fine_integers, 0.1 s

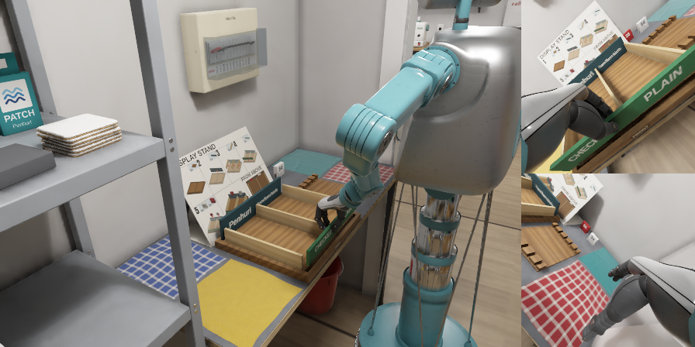R 342 -276 213, 0 0 -100, 97 24 0, 96, tips 15 -12 123, 21 106 124, 4 106 125. L 229 330 89, 3 -7 -100, -100 -5 -3, 4, tips 15 -37 124, 21 -56 125, 4 -56 125. Base. Camera -235 1237 742, 57 -71 -42, -79 -61 -4
34183,-27593,21265,19302,24778,-29,9600,1502,-1202,12307,2122,10563,12425,404,10632,12533,22892,32952,8865,22492,-21474,1106,371,1501,-3737,12418,2055,-5607,12534,449,-5610,12484,0,0,0

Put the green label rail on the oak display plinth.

34186,-27591,21291,19302,24779,-28,9600,1500,-1198,12309,2123,10560,12426,403,10630,12534,22988,32979,8465,22481,-21471,1119,0,1702,-5503,11740,1996,-4422,12069,472,-4935,12188,4,24,1
